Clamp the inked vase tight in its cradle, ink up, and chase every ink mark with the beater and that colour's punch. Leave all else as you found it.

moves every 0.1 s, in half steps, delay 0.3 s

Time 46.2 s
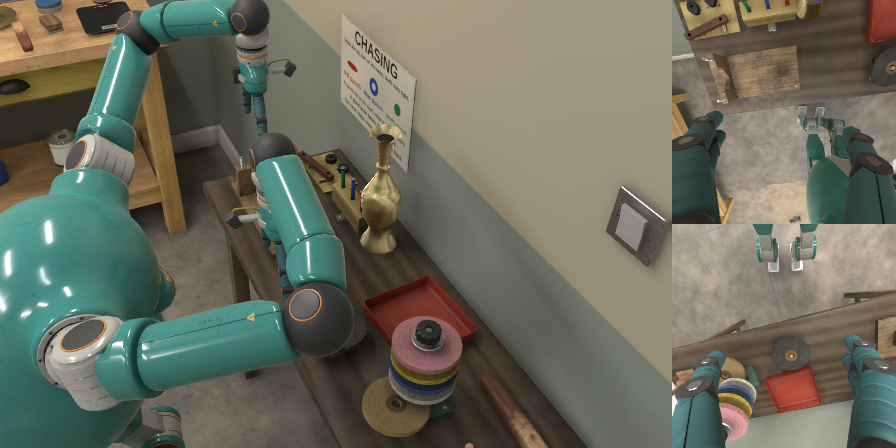C540 R476710472500600500477500597126t500425646i512574647m488574647e494664400 L461692558499600500524500403126t500575645i512426647m488426647e399657591

hold
R500498500 L500498500
Re500504502 L500496500e504510501
R500498500e501512504 Le508520499
Re503520505 Le510528500
Re503520507 L498498500e512530498
Re503522507 Le514530498
Re501522506 Le514530498
R498500500e501520506 L500500500e512526498
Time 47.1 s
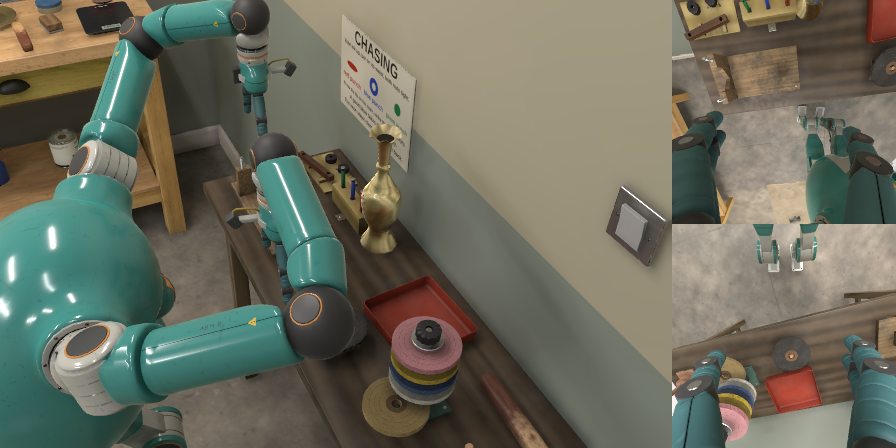C540 R476710472500600499477500597126t500425646i512574647m488574647e494667401 L461692558499600500524500403126t500575645i512426647m488426647e400661591

Re501518504 L500502500e509520497
R500502500 L500502500e505510497
hold
R500500500
hold
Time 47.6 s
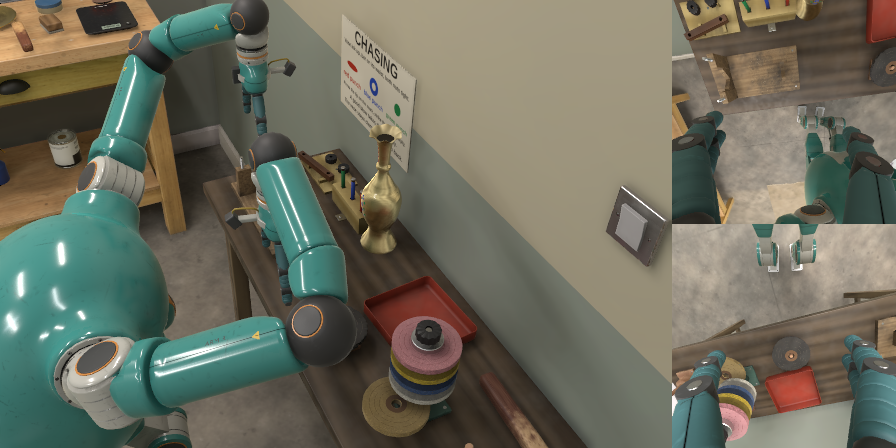C540 R476710472500600500478500597126t500425646i512574647m488574647e495672402 L461692558500600500524500403126t500575645i512426647m488426647e404668591

hold
hold
hold
B500502501
B501506503
R500500502 B502512507
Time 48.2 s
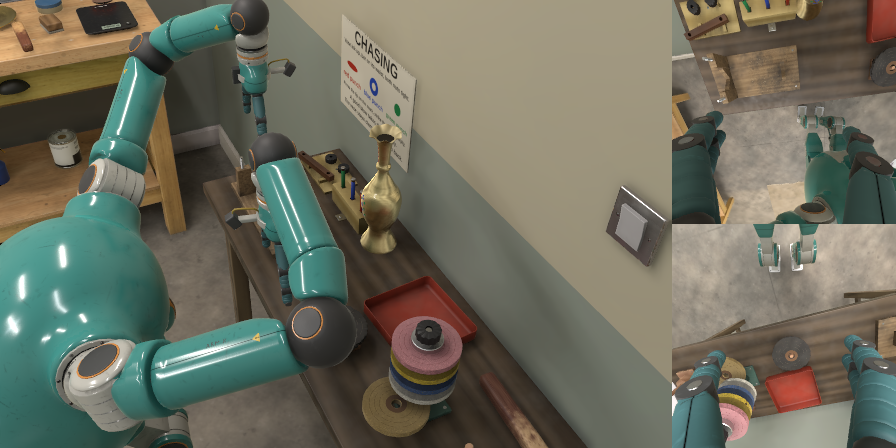C540 R476710472500600499477500597126t500425646i512574647m488574647e495673403 L461692558499600500524500403126t500575645i512426647m488426647e404668591

B503518510
B504522512
B505526514
B505530516
B505533518
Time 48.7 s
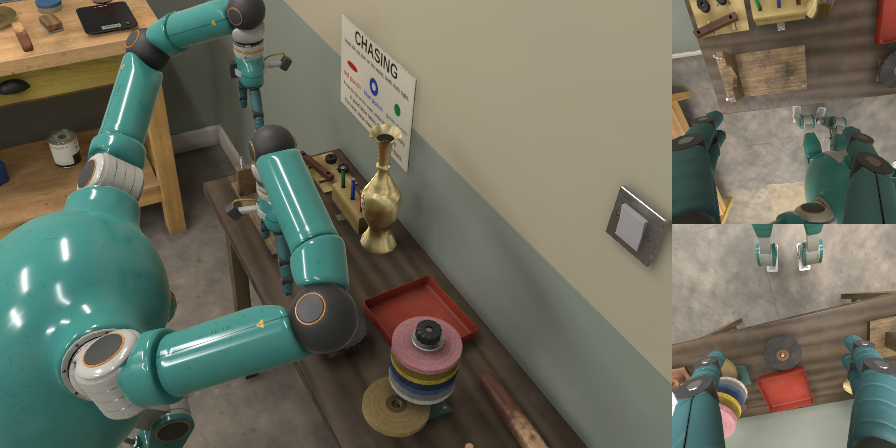C540 R476710479500600500475500597126t500425646i512574647m488574647e495673409 L458692566499600500526500403126t500575645i512426647m488426647e401668596

B506535519
B506536520
B506537520
B506537520
B506535519
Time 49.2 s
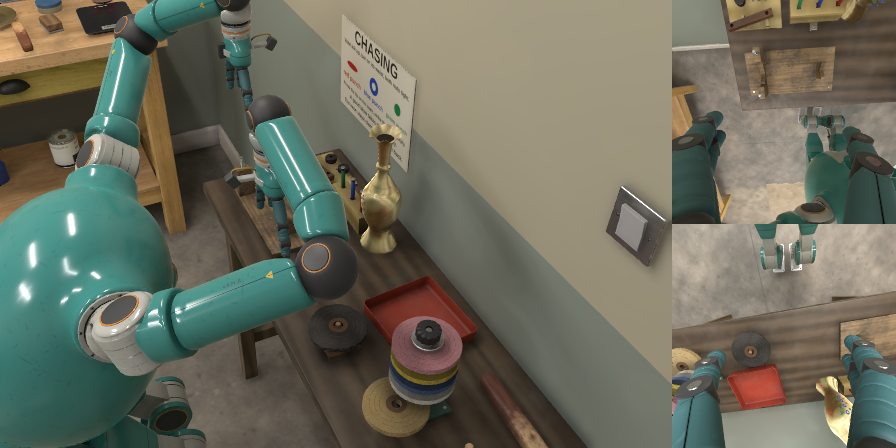C540 R472710503500600499469500595126t500425646i512574647m488574647e497673433 L449692588499600500532500405126t500575645i512426647m488426647e391668613

B505533518
B505531517
B505528515
B504524513
B503519510
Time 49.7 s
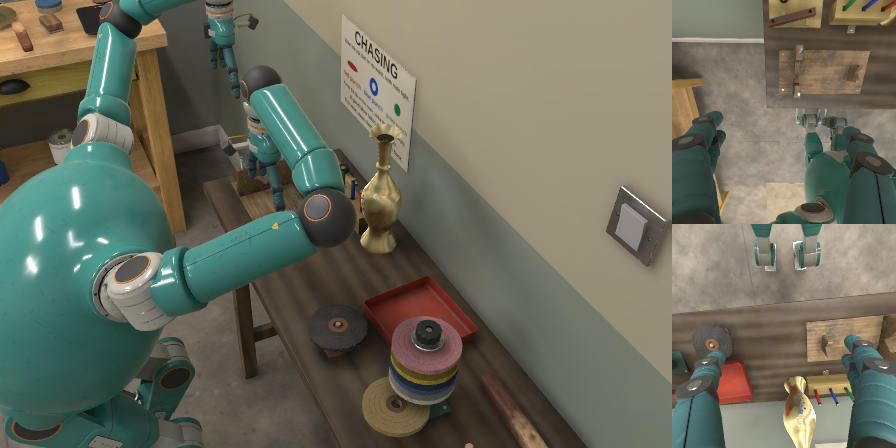C540 R467710528500600499462501593126t500425646i512574647m488574647e496673461 L438692612499600500539500408126t500575645i512426647m488426647e378668632

B502514508
B501508505
hold
hold
hold
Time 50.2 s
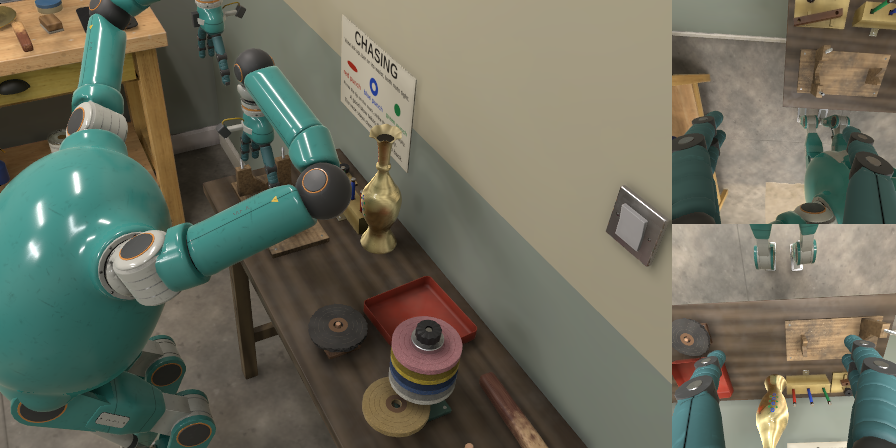C540 R463710543500600499458501591126t500425646i512574647m488574647e495673478 L431692625500600500543500410126t500575645i512426647m488426647e369668644

hold
hold
hold
hold
R514506504t500504500i500496500m500496500e499496496
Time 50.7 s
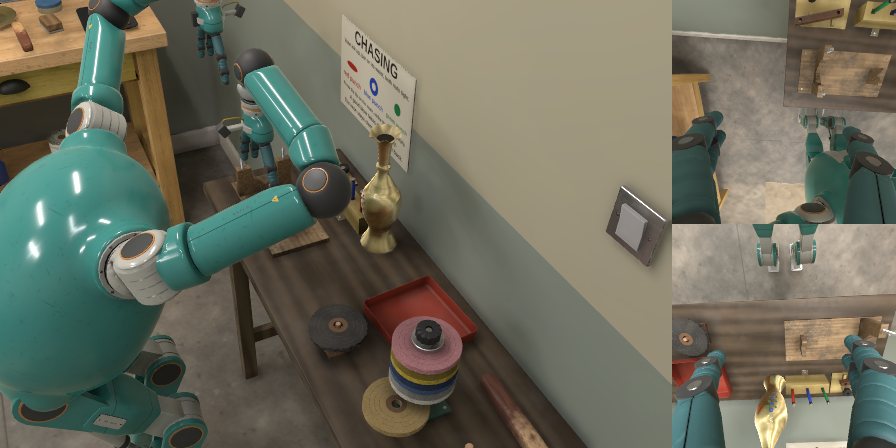C540 R463710543500600499458500591126t500425646i512574647m488574647e495673479 L431692625499600500543500410126t500575645i512426647m488426647e368668645

R531514511t500504502i500497501m500497501e498492488
R552524516500494498500t500516505i500488504m500488504e504504490
R566530519501482494500t500503501i500498501m500498501e508518499
R562530518498462486500t500514503i500489503m500489503e504510503
R550524516496440477500t500525502i500480503m500480503e497496504
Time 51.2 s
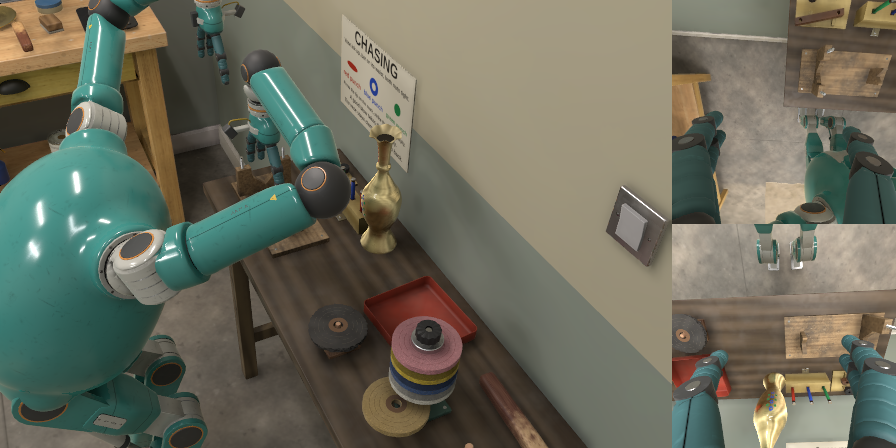C540 R468712544500600499458501591125t500428647i512571647m488571647e495672478 L431692625499600500543500410126t500575645i512426647m488426647e368668645

R536518514495426471500t500494497i500504498m500504498e497494508
R531514511491420468500t500497499i500502499m500502499e499500508
R529516509485418467500t500481495i500514496m500514496e493488507
R529516509479420466500i500507497m500507497e491482505
R529514511475422466500e492486511
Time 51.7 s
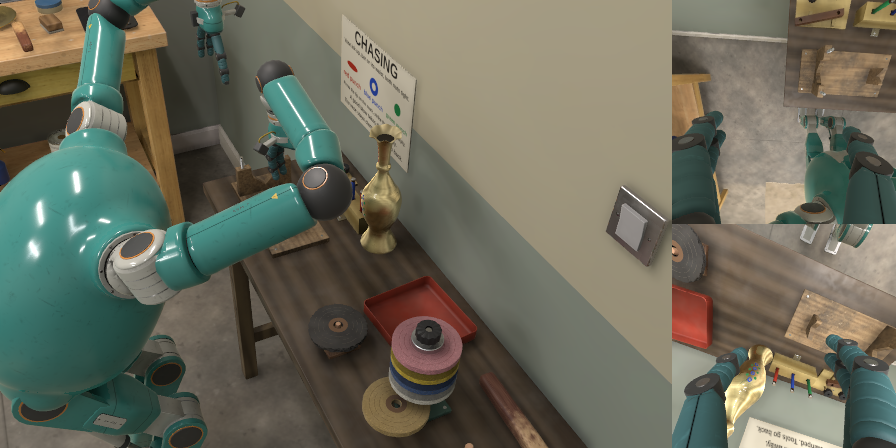C540 R482719549518598500421514560098t500444650i512559650m488559650e495674479 L430692625500600500543500410126t500575645i512426647m488426647e368668645

R529516509471422467500e498500512
R529518509465424466500e498502514
R529518509461426465500e498500512
R529516511457430465500e495496515
R529516511453432466500
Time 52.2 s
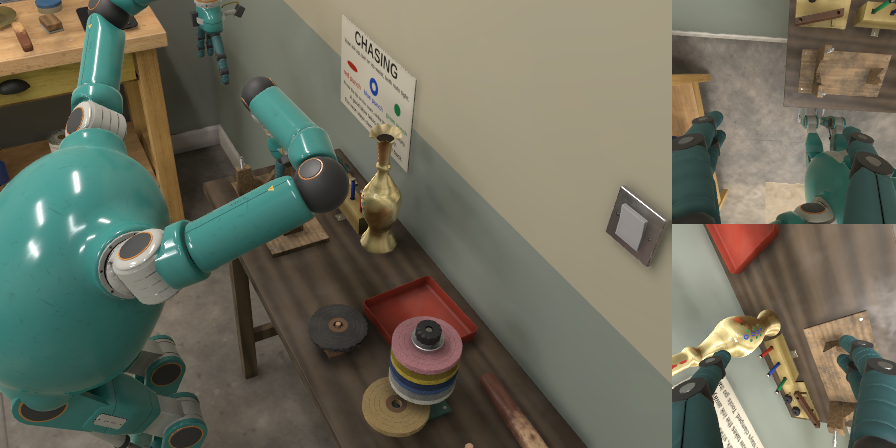C540 R490723551546589503412546487121t500431646i512568647m488568647e494672481 L431692625499600500543500410126t500575645i512426647m488426647e368668645

R529518509449436465500
R531516509447440465500
R531516511443442464500
R531518509439446464500e488490526
R533520509443454466500e488492526
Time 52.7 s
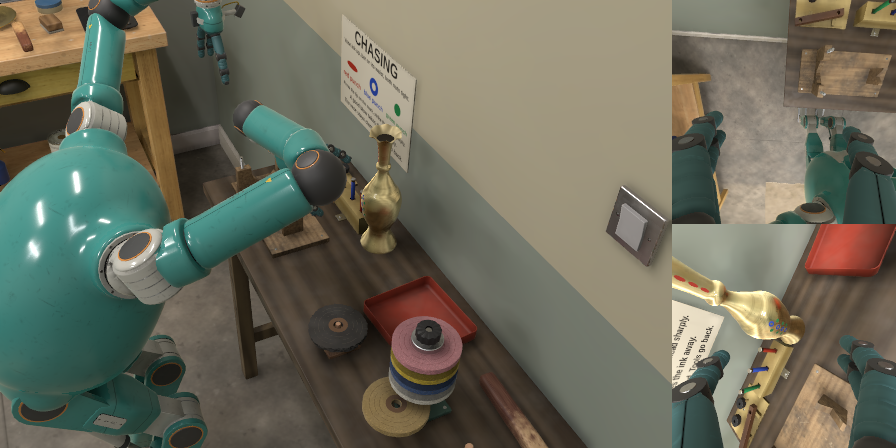C540 R499727554570572505458546421121t500430646i512569647m488569647e493671485 L431692625499600500543500410126t500575645i512426647m488426647e368668645

R537522508452464472500e493498519
R534520505468478483500
R528514504485488492500
R516508503494496497500
hold
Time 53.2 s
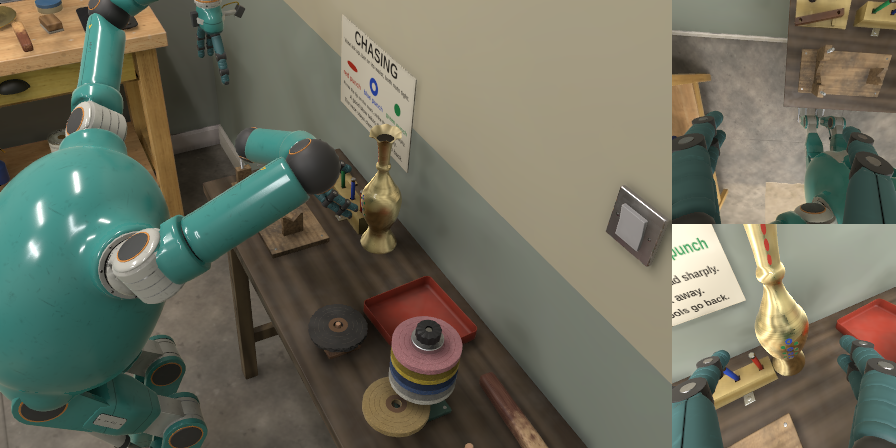C540 R509732556585552507506504400121t500430646i512569647m488569647e491670492 L431692625499600500543500410126t500575645i512426647m488426647e368668645

R498502500500500500500
hold
R500500500
hold
hold
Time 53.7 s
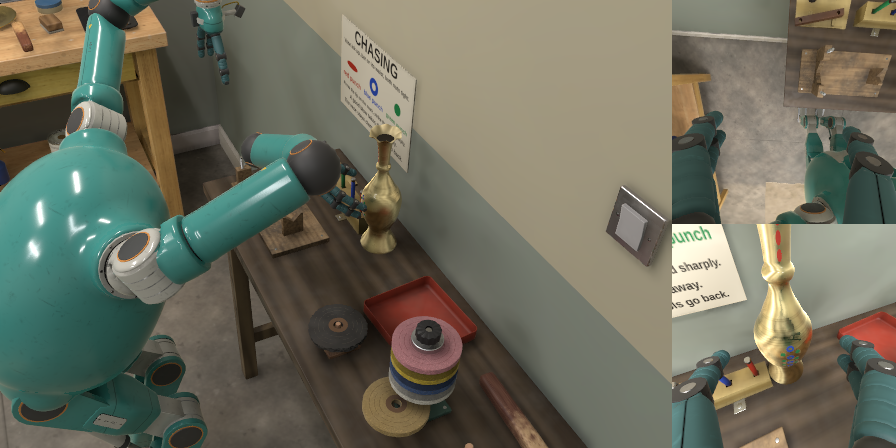C540 R511734557586550507509500400121t500430646i512569647m488569647e491671492 L431692625499600500543500410126t500575645i512426647m488426647e368668645

hold
R512506500500498500500t500503501i500498501m500498501
R526514500500496500500t500510502i500493502m500493502
R542524503500496500500t500504501i500497501m500497501
R554532505500496500500t500510502i500493502m500493502
R556532505t500516502i500488502m500488502
R546526505t500516502i500487502m500487502
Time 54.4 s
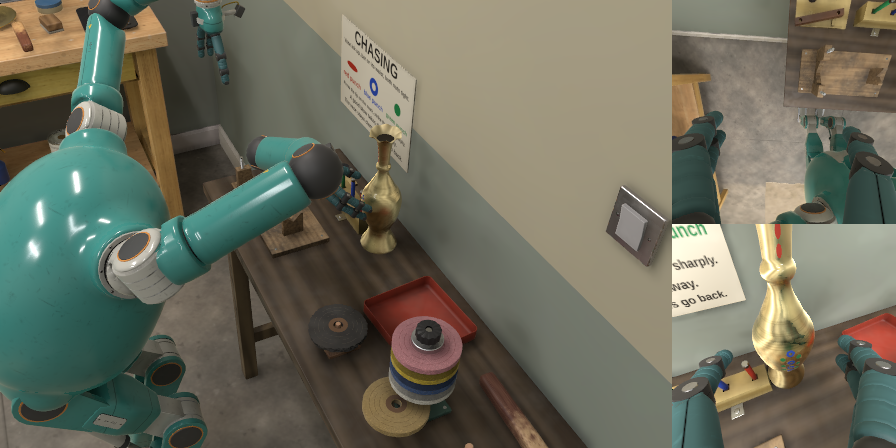C540 R515735557586550509511500401113t500435647i512565648m488565648e492672491 L431692625499600500543500410126t500575645i512426647m488426647e368668645

R530516503t500494498i500504498m500504498
R516510501t500483496i500511497m500511497
R508504499t500482496
Rt500492498
hold
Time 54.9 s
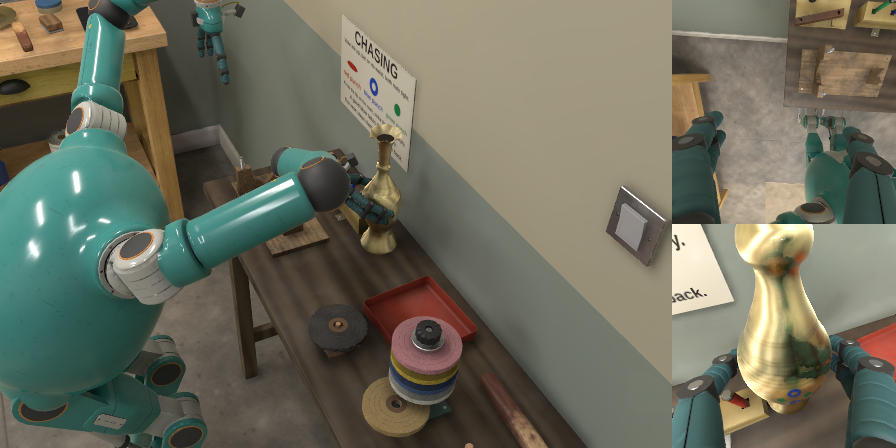C540 R526742558586550510512500401097t500444648i512557649m488557649e495677488 L430692625499600500543500410126t500575645i512426647m488426647e368668645

Rt500501500
R500500500t500508501i500497500m500497500
Rt500508500i500496500m500496500
Rt500505500i500496500m500496500
Rt500502500i500496500m500496500
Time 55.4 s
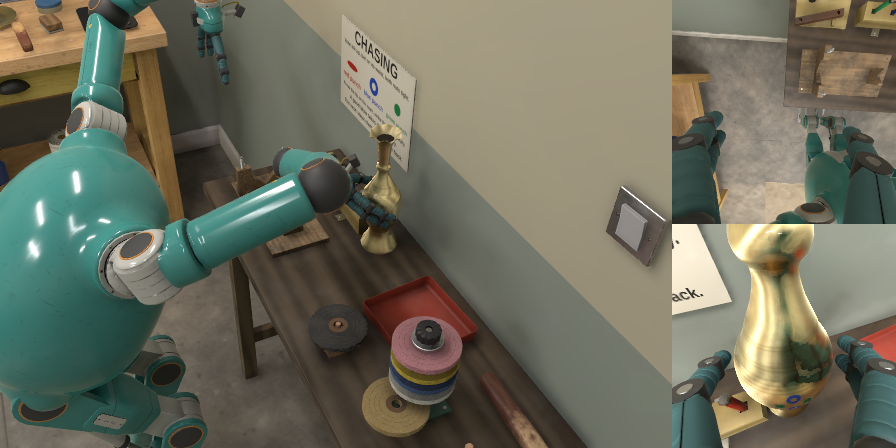C540 R527742558586550510512500401117t500432645i512566647m488566647e495678488 L431692625499600500543500410126t500575645i512426647m488426647e368668645

Ri500496500m500496500
Rt500501500i500496500m500496500
Rt500502500i500496500m500496500
Rt500503500i500496500m500496500
Rt500503500i500496500m500496500
Rt500503500i500496500m500496500
Rt500503500i500496500m500496500
Rt500503500i500496500m500496500
Rt500503500i500496500m500496500
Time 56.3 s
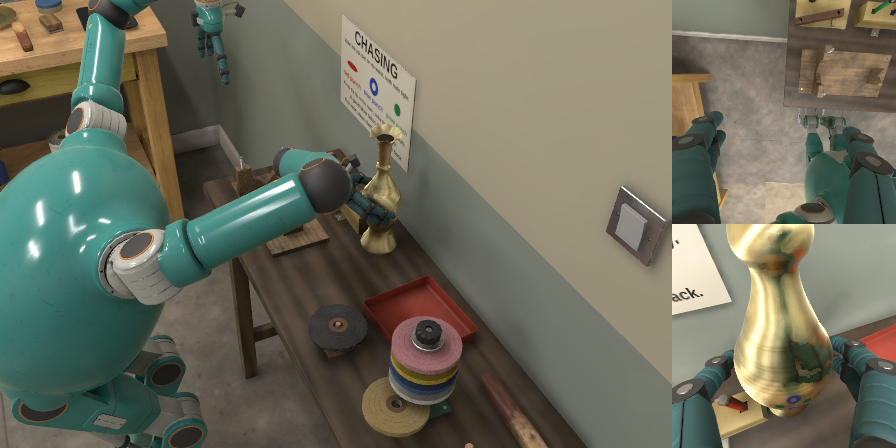C540 R527742558586550510512500401096t500442646i512555647m488555647e495678488 L431692625499600500543500410126t500575645i512426647m488426647e368668645

Rt500504500i500495500m500495500
Rt500504500m500495500
Rt500504500i500501500m500501500
Rt500505500i500495500m500496500
Rt500519500i500485500m500485500
Rt500531496i500473498m500473498
Rt500535495i500471497m500471497
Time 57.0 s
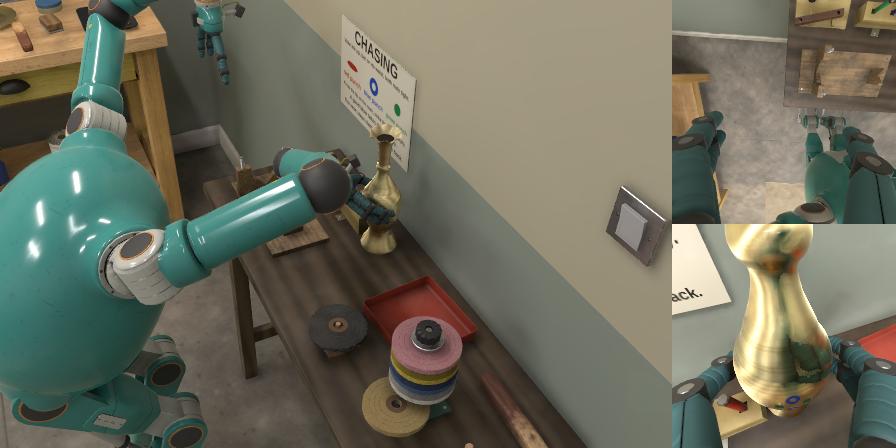C540 R527742558586550510512500401085t500448646i512551647m488550647e495678488 L431692625499600500543500410126t500575645i512426647m488426647e368668645

Rt500537493i500470496m500470496
Rm500470496
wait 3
R500492498 L514504498500510500500t500496500i500504500m500504500
R501480494502500500500 L531508499500524500500t500488500i500512500m500512500
R502462490 L557514497500544500500t500488500i500512500m500512500
R500440488504500499500 L580520495500560500500t500490500i500511500m500511500
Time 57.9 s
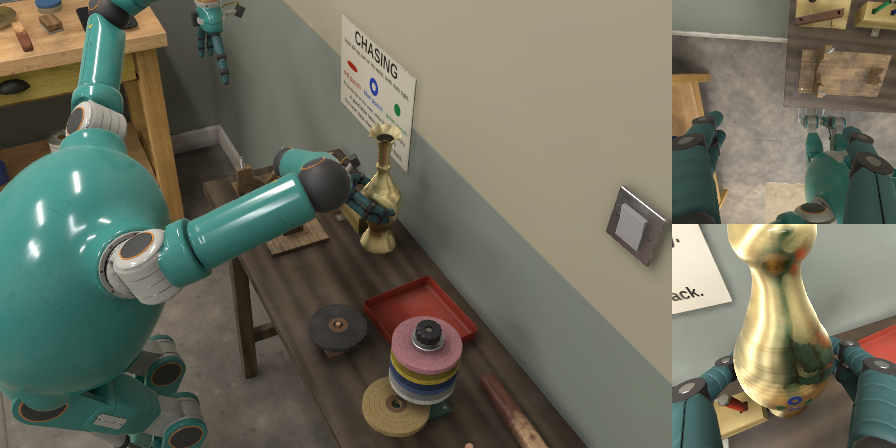C540 R527742558586550510512499401082t500450645i512549647m488549647e495678489 L431692625499600500542500409126t500575645i512426647m488426647e368668645

R487424480509502506500 L594524495500572498500t500493500i500511500m500511500
R478424470512502512500 L598526496500578498500t500494500i500511500m500511500
R470426463519504517500 L600526494500578498500t500494500i500511500m500511500
R462432457524506524500 L602528494500578498500t500494500i500511500m500511500
R458434461526508526500e486470425 L602528494500580498500t500493500i500511500m500511500e586504471
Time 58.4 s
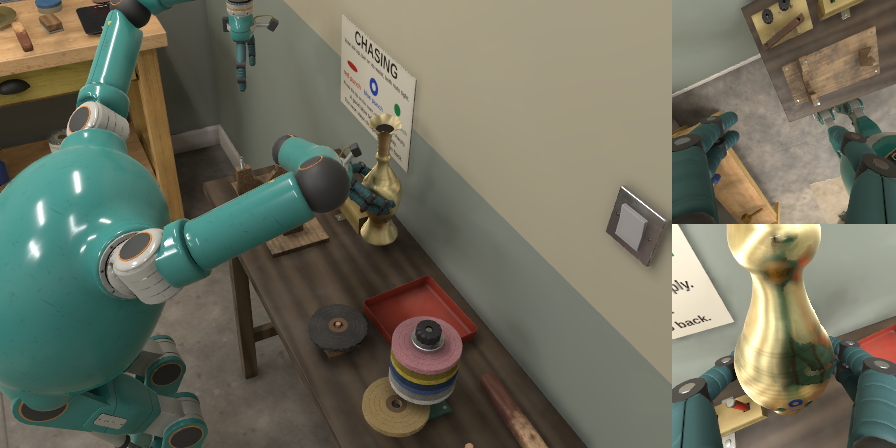C540 R526731554584553511511504401082t500450645i512549647m488549647e494672482 L450697624499600500493500400100t500560646i512443647m488443647e381666643

R455440466524508528500e484474435 L600526494500580498500t500492500i500511500m500511500e587506465
R452444472524510528500e485480445 L596524495500576498500t500491500i500512500m500512500e585512463
R451448478524510530500e485484453 L587524498500568498500t500491500i500512500m500512500e577516462
R450454484522510530500e486486463 L563518498500550498500t500491500i500505500m500505500
R449458490522512530500e486488471 L539510498500532498500t500492500i500505500m500505500
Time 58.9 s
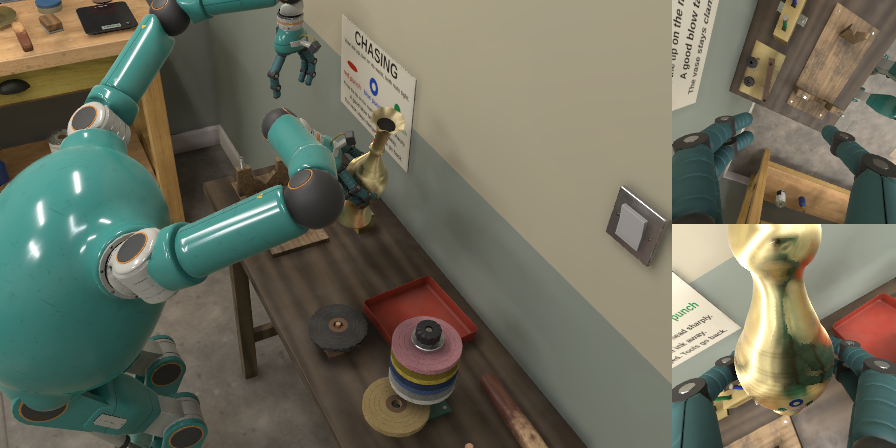C540 R516716544571568519501526404082t500451645i512549647m488549647e492665463 L478704623499600500428499431074t500550646i512459647m488459647e405666636

R448464496520514529500e493494483 L518504499500516498500t500489500
R447468502519514531500e503508492 L504502499500506498500t500498499i500504499m500504499
R448474506517514531500e504506499 Lt500487497i500512497m500512497
R450480510515514533500e500498502 Lt500498500i500501500m500501500
R451482516515514533500e499496506 Lt500487498i500507499m500507499
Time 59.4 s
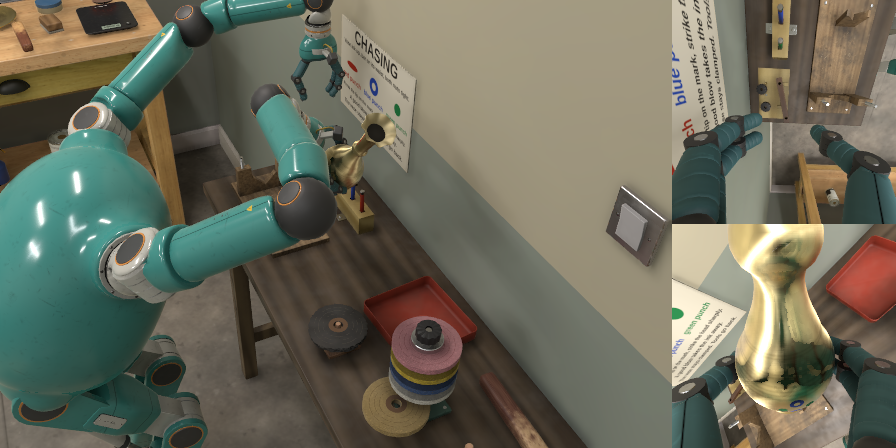C540 R502706541554580526480542412082t500451645i512550647m488550647e489662453 L491708623500600500409500459051t500536646i512469647m488469647e419669628

R450486520515514533500e500498510 Lt500500501i500495501m500495501
R451494525513516532500e501498516
R453498529511516532500e503498521 Lt500504501
R454502533511516534500e504502525
R457506538509516534500e507506530
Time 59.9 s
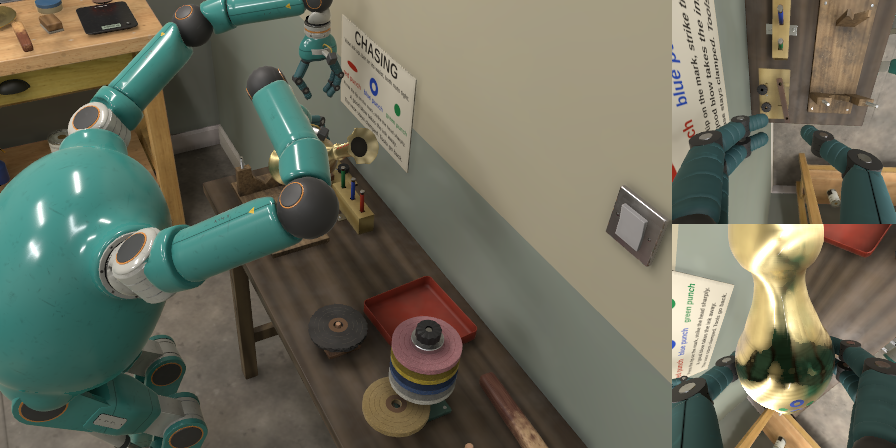C540 R489704546532589533455545422082t500451645i512550647m488550647e489663455 L491708623500600500409500459037t500528645i512474646m488474646e419669629

R459512542509516534500e509508534
R462516547507516534500e508510536
R464522549504516535500e510514540
R467526553504518535500e511520544
R471528556502518535500e511522546
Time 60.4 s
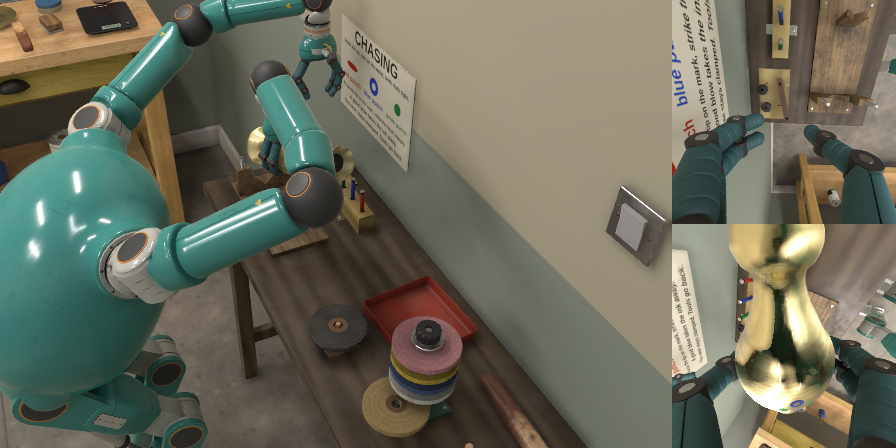C540 R477708556509592537432533435082t500451645i512550647m488550647e491664462 L491708623500600500409500459043t500531645i512470646m488470646e419669629

R474536559501516535500e512530551
R478540563501516535500e511536555
R481544566501516535500e509540556
R487546567499516534500e507544558
R490544563497514530500e505548556
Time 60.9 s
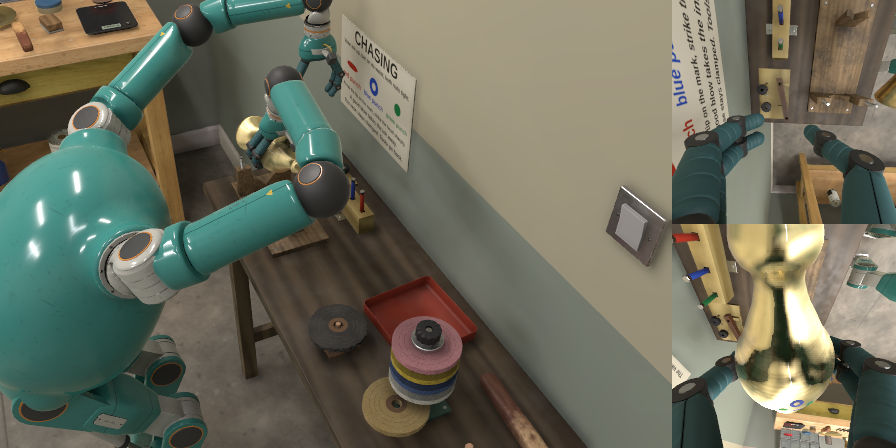C540 R468718572486591538415509448082t500451645i512550647m488550647e494670475 L491708623500600500409500459043t500531645i512470646m488470646e419669629

R492534549498510522500e503542543
R495520530499506516500e502528527
R500504512e500510510
R500496502e500500502
Re500498498
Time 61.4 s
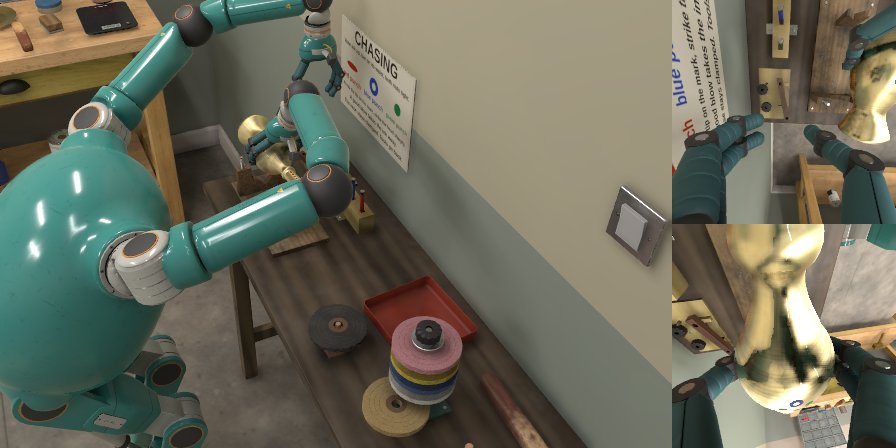C540 R465731588467586539410484459082t500450645i512550647m488550647e496682491 L491708623500600500409500459043t500531645i512470646m488470646e419669629

hold
hold
hold
hold
R501490496
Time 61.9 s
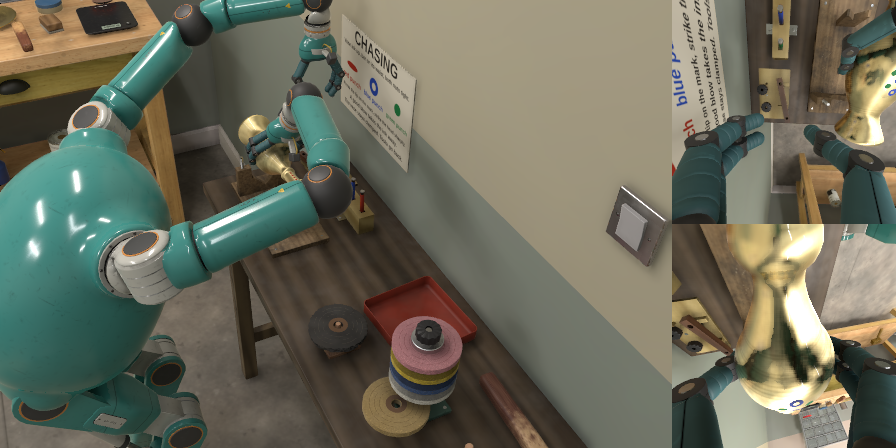C540 R465732589466585539410483459082t500450645i512550647m488550647e496684492 L491708623500600500409500459043t500531645i512470646m488470646e419669629

L498496500
hold
hold
hold
R500500498502502498500
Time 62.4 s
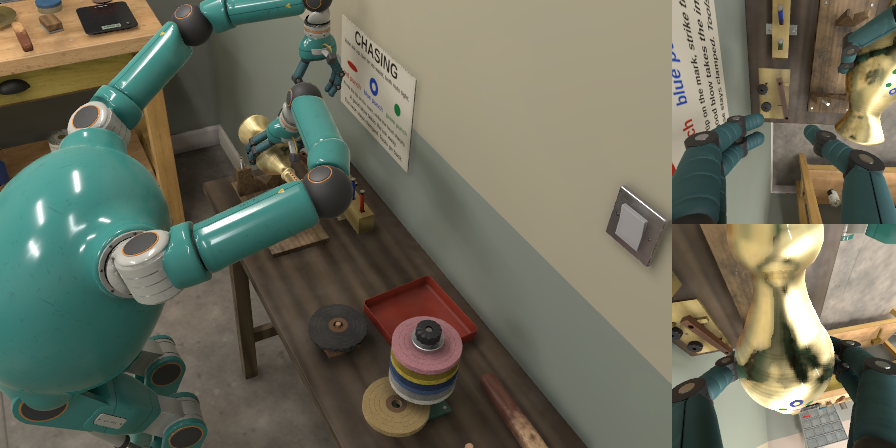C540 R465732589466585539410483459082t500450645i512550647m488550647e496684492 L491708623500600500409500459043t500531645i512470646m488470646e419669629

R503514496505504497500
R505536495505504495500e506508489
R507552497505504493500e505512493 L500500498
R504560499505502495500e506522499
R502558498e508530499
R500546498e506526499
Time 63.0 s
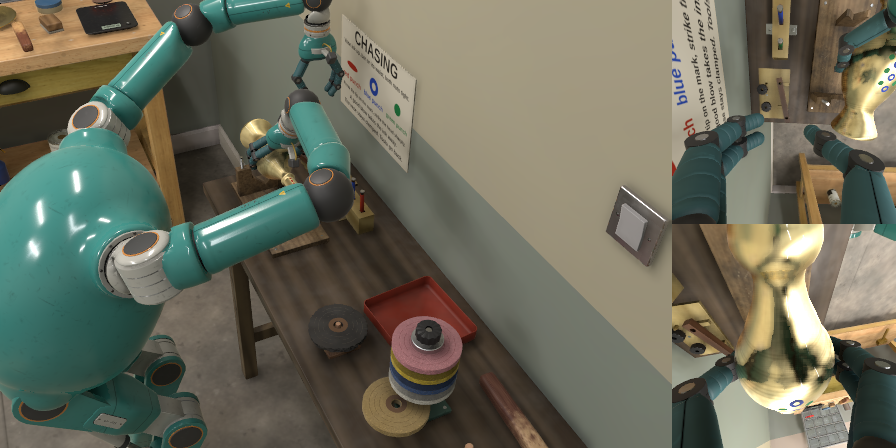C540 R465737589469585542409486461082t500450645i512550647m488550647e497685491 L491708623500600500409500459043t500531645i512470646m488470646e419669629

R500534498e504518501
R500522498e502512500
R502506498
hold
R500492498
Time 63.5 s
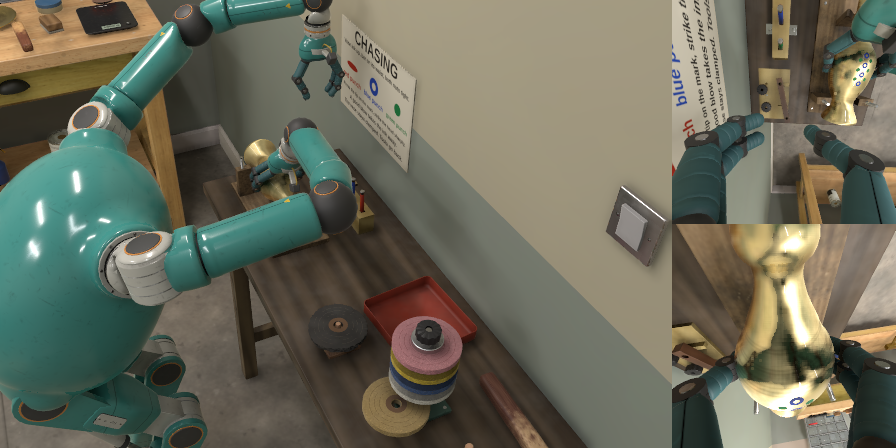C540 R466753589471585543409488461082t500451645i512550647m488550647e498692491 L491708623500600500409500459043t500531645i512470646m488470646e419669629

R500492498
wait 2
R500496498
R500500498
R500504498
R500506498500502500500
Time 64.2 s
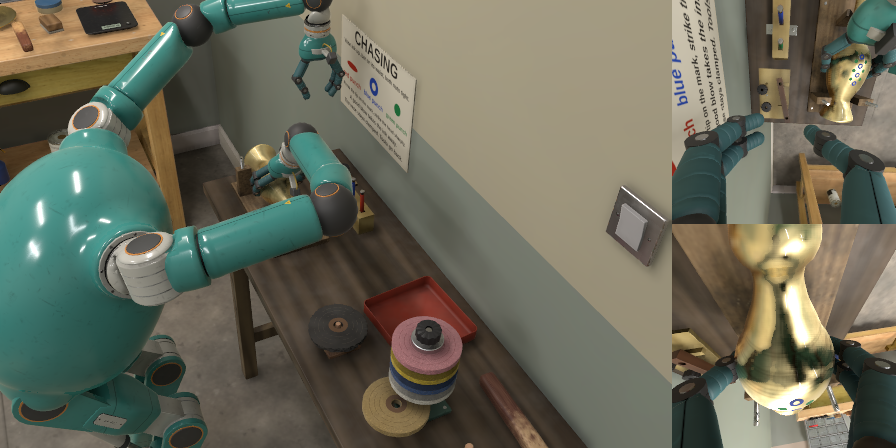C540 R466754589471585543409489461082t500451645i512550647m488550647e499693491 L491708623500600500409500459043t500531645i512470646m488470646e419669629

R502506498
R504510499
R504512499
R502492498500500500500
R504492499t500534494i500468496m500468495
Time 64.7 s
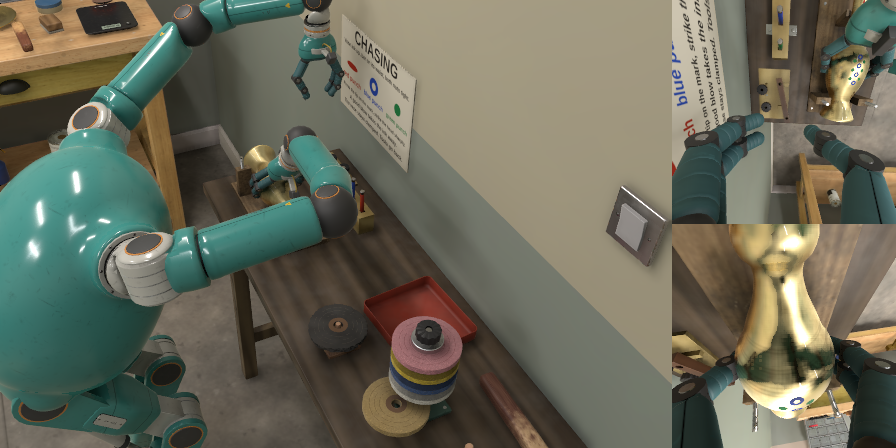C540 R465756589471585544409489461082t500451645i512550647m488550647e499694491 L491708622500600500409500459043t500531645i512470646m488470646e419669629

hold
hold
hold
hold
R504500501498504500500t500521498i500480499m500480499
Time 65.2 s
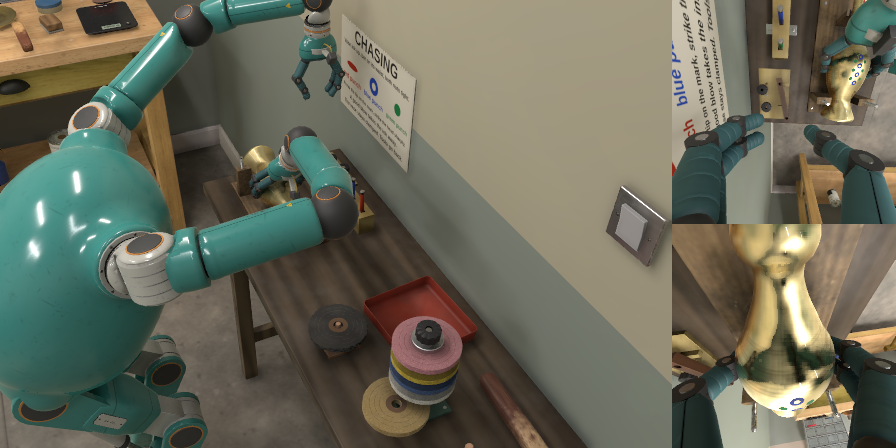C540 R465756589470585544409489460082t500451645i512550647m488550647e499695491 L491708623500600500409500459043t500531645i512470646m488470646e419669629

R504502501t500504500i500497500m500497500
Rt500499500i500501500m500501500
R504502499t500497500i500502500m500502500
R504504499t500496500i500502500m500502500
Rt500492500i500504500m500504500
Rt500485500i500513500m500513500
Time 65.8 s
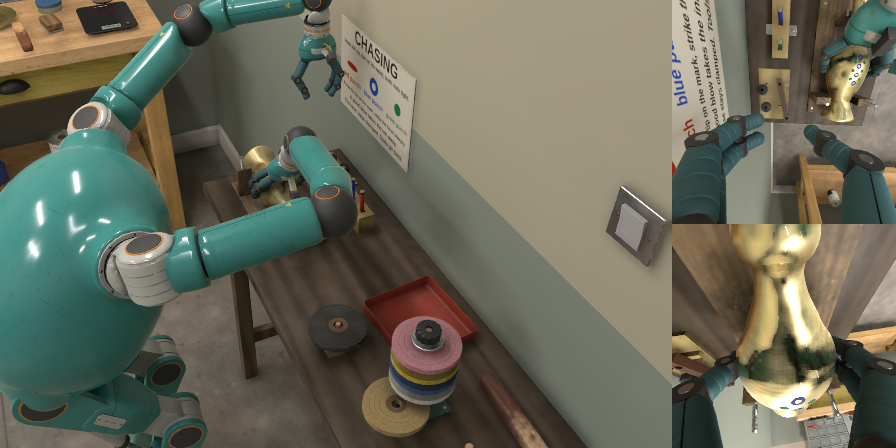C540 R465756589471585544409489461086t500450645i512553646m488553646e499695491 L491708622500600500409500459043t500531645i512470646m488470646e419669629

R502500498t500488500i500514500m500514500
R503484494i500510500m500509500
R508462491i500501500m500499500
R508450489i500496500m500496500
R508452491e498474489
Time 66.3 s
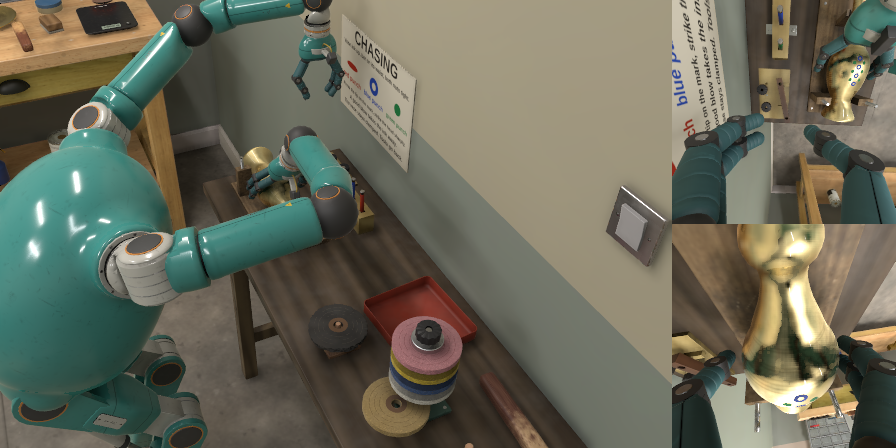C540 R466756589471585544408489462115t500435645i512567646m488567647e499695491 L491708623500600500409500459043t500531645i512470646m488470646e419669629

R505470495e497478495
hold
hold
hold
hold
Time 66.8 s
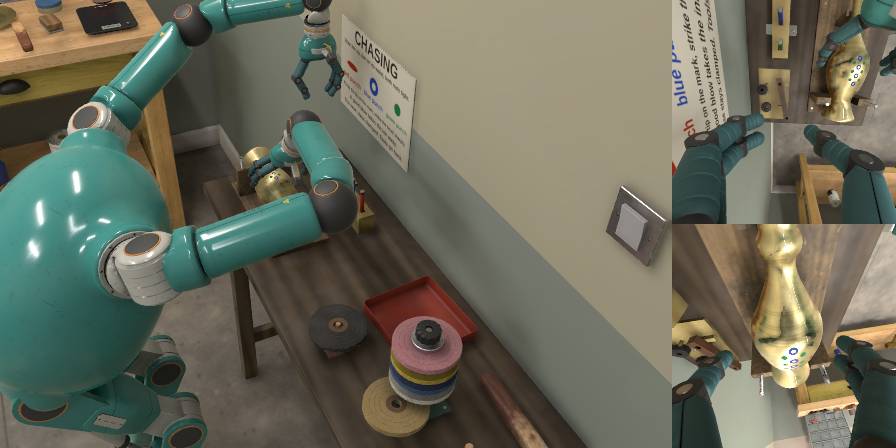C540 R468746587471585544408489462113t500434645i512564646m488564647e499689488 L491708622500600500409500459043t500531645i512470646m488470646e419669629

hold
hold
R500502502
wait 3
R503484496t500508500i500491500m500491500 L500514502500498500500
R507464493t500512500i500488500m500488500 L499534504500494500500
R517436482i500488500m500488500 L499562506500490500500
R525416468t500507500i500488500m500488500e498462463 L499586508500488500500
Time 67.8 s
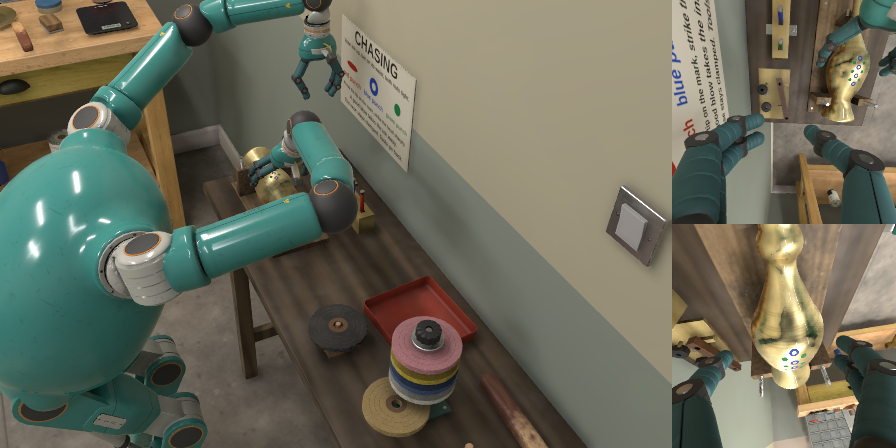C540 R468746587471585544408489462113t500434645i512564646m488564647e499689488 L491708623500600500409500459043t500531645i512470646m488470646e419669629

R539414449t500505500i500487500m500488500e501466445 L498602510500486500500
R549424435t500505500i500488500m500488500e503476434 L498606510500484500500
R559440420t500506500i500488500m500488500e502482423 L498606512500484500500
R565450411t500508500i500488500m500488500e501490419 L498606510500484500500
R568460408496506501500t500509500i500495500m500494500e497494418 L499594508498488500500
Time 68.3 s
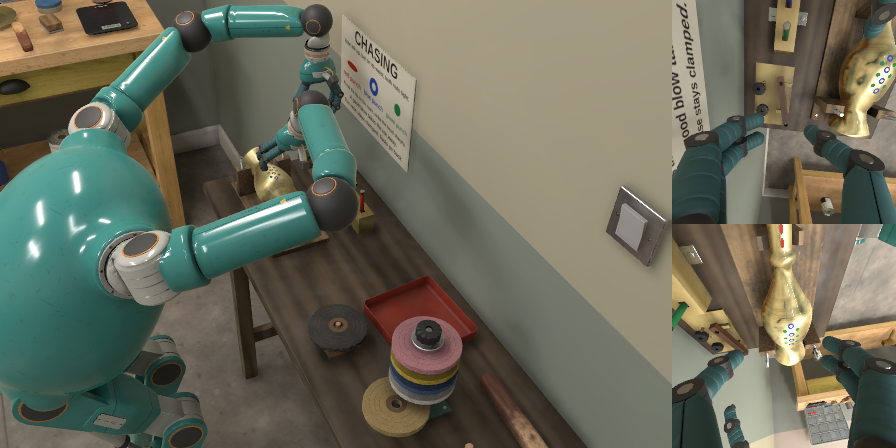C540 R474729580472585544408489462084t500447645i512548646m488548647e498682480 L490726624500600500413500451043t500531645i512470646m488470646e417676634

R570470404489516506500t500509500i500495500m500495500e492494424 L499580506500492500500
R570474404482530511500t500509500i500496500m500496500e488490433 L499554504500494498500
R572478404478542513500t500502500i500497500m500497500e485486441 L500530500
R572484404473550514500t500513498i500489498m500489498e484488447 L500512500
R572488402471554516500t500505500i500499500m500499500e485488457
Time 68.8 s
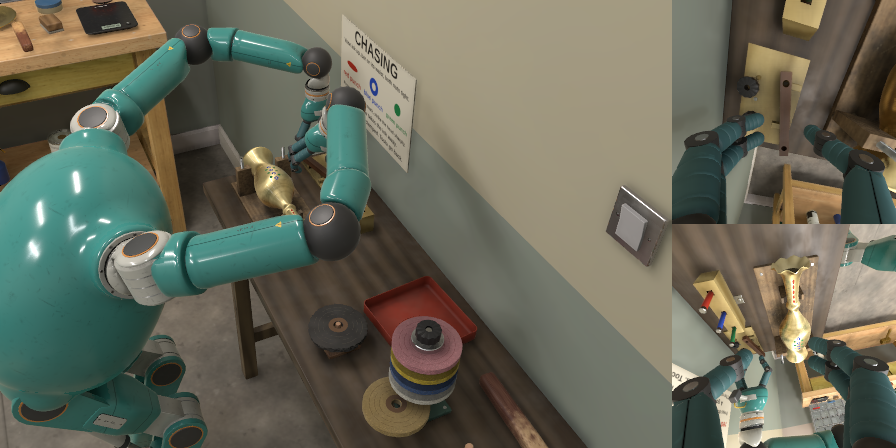C540 R491716557472586543406486468060t500458645i512535646m488535647e498679459 L490752627500600500419500441043t500531645i512470646m488470646e416686638

R572490402471554516500t500505500e484488461 L500500500
R572494402473556514500e485490465
R572498402474556512500e485494467
R574500403474558510500e488498474
R574502405476558508500e491496480
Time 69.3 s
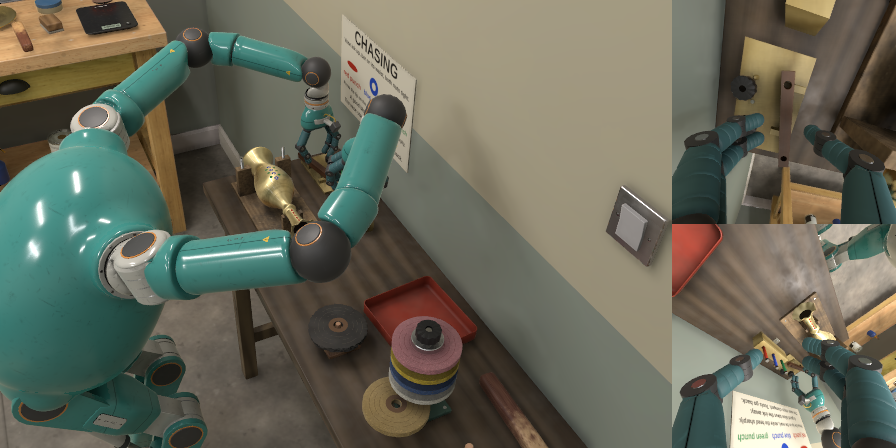C540 R511712530478592533406471517044t500467645i512529646m488529646e494676444 L490757627501600500420501440043t500531645i512470646m488470646e416688639

R572506404477558506500
R572510402477560504500
R574512403477560504500
R574516403477562504500
R572520404477564502500e501500504
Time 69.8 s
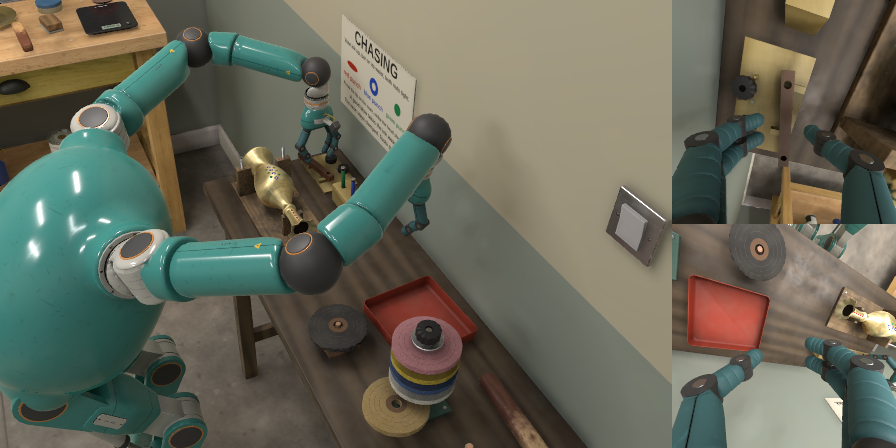C540 R531712503484596523433473569046t500468645i512531646m488531647e491676437 L490756627501600500420501440043t500531645i512470646m488470646e416688639

R572524406478568498500e503500507
R572528408480570497500e508508511
R569538410481574495500e512512514
R567544412479578493500e513514518
R564552419479584491500e515522521
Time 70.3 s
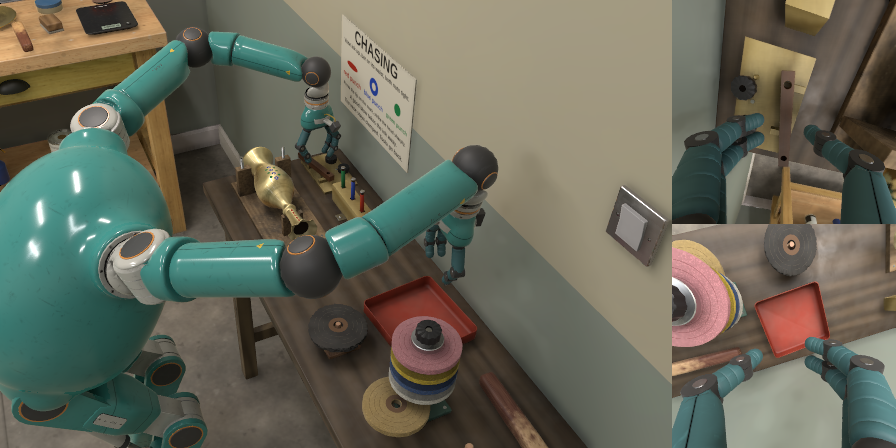C540 R551716476491599510486489598046t500468645i512531646m488531647e491677437 L490756627501600500420501440043t500531645i512470646m488470646e416688639

R558560428480588487500e514528516
R548568441482590483500e510526504
R536574453485586481500e507524495
R523572469489572482500
R513568480490554486500
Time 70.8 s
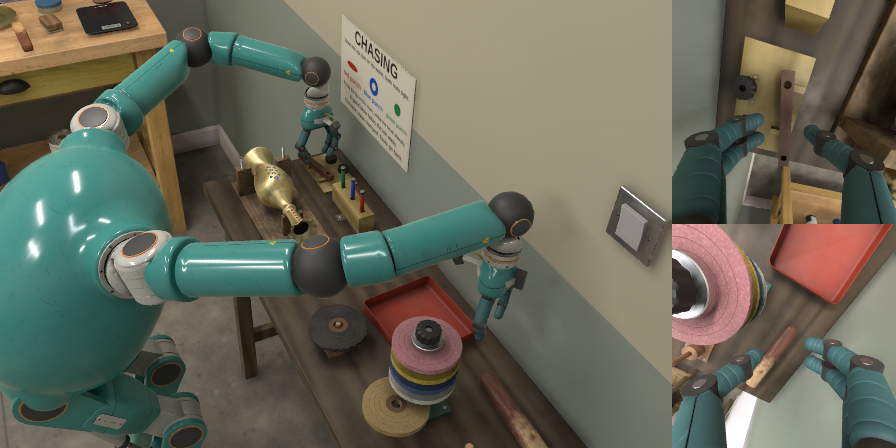C540 R568729453500600494557505582046t500468645i512531646m488531647e495682442 L490756627501600500420501440043t500531645i512470646m488470646e416688639

R508548489495530491500
R505530497499512496500
R502512498
R500504500
hold
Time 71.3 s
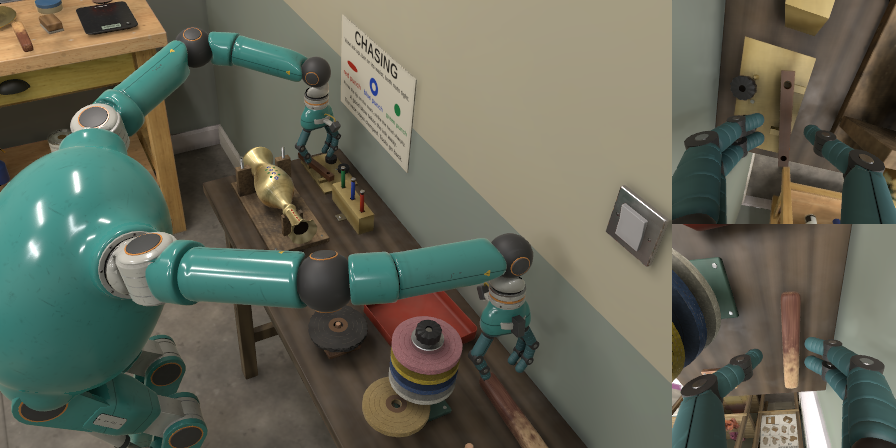C540 R574747444507598481593501537046t500468645i512531646m488531647e496688441 L490757627501600500420501440043t500531645i512470646m488470646e416688639

hold
hold
hold
L500502502
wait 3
L498504502t500495500i500504500m500504500
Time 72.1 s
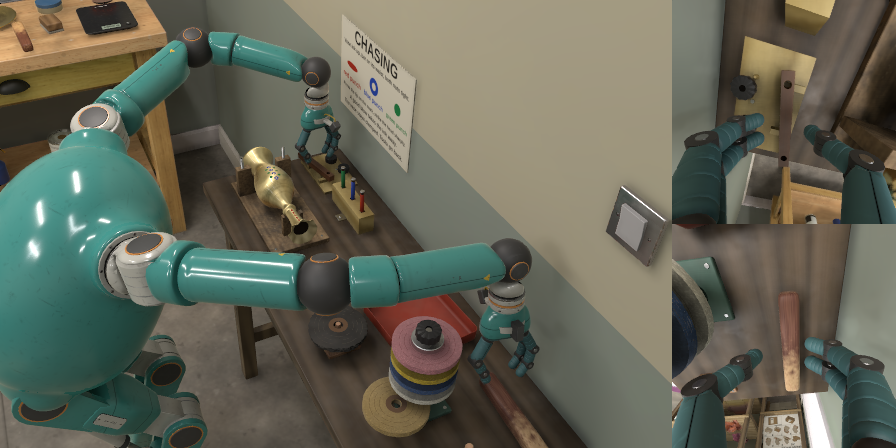C540 R574748444507598481593500536046t500468645i512531646m488531647e496689440 L490757627501600500420501440043t500531645i512470646m488470646e416688639

L495508503500500502500
L493516503t500495500i500504500m500504500
L493522503t500495500i500504500m500504500
L495526503t500495500i500504500m500504500
L500524502t500495500i500504500m500504500
L500518500t500495500i500504500m500504500
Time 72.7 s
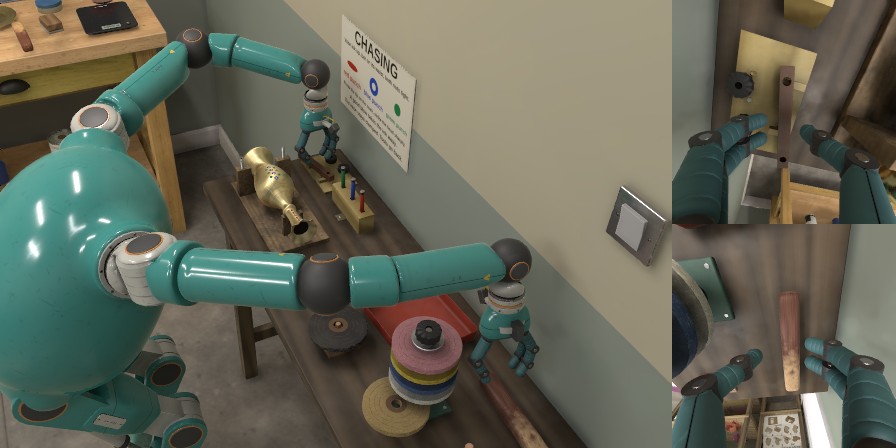C540 R574748444507598481593500536046t500468645i512531646m488531647e496689440 L488759627500600500420500440035t500526645i512474646m488474646e416689639

L500512500t500495500i500504500m500504500
L500506500t500495500i500504500m500504500
Lt500495500i500504500m500504500
Lt500495500i500504500m500504500
Lt500495500i500504500m500504500
